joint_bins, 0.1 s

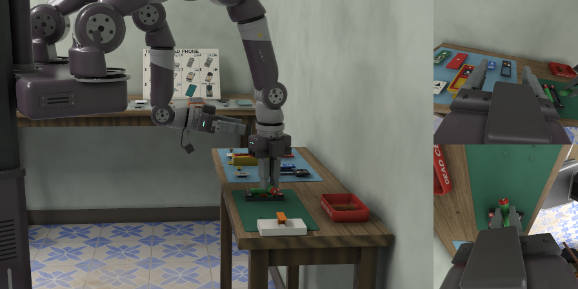R joints 16 51 29 83 1 17 82, 445 -302 53, 1 0 -100, -99 16 -1, 17. L joints -27 52 52 77 1 -80 0, 526 -49 145, 88 -44 -19, -45 -89 0, 76. Torso joints 792. Base. Camera -394 -1396 467, 52 83 -22, 85 -53 0

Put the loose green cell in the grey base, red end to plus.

126 129 128 127 128 128 97 0 128 128 128 128 128 128 128 206 128 128 128 128
